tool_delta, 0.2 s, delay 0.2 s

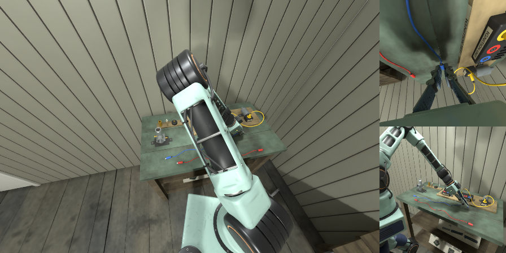R 324 632 482, 62 75 22, -30 -3 95, 10. Base. Camera 682, 0 77 64, 100 0 0

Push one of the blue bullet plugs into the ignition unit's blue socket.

R459521465500540520490 B500500500
